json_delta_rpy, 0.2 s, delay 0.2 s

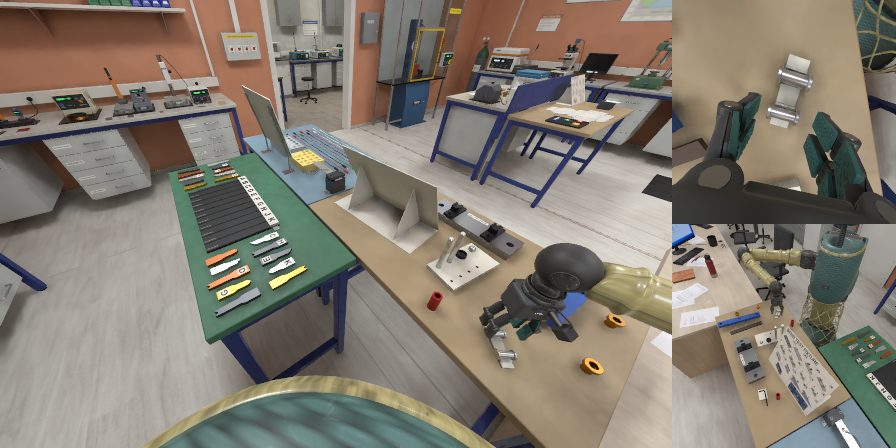R 501 -284 61, 0 0 -100, -25 97 0, 64. Base. Camera 130 26 613, 72 24 -65, 32 -95 0

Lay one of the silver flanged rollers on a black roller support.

{"arm": {"position": {"x": 0.1, "y": 0.0, "z": -9.7}, "rotation": {"roll": 0.0, "pitch": 0.2, "yaw": 0.0}, "grip": 0.52}}
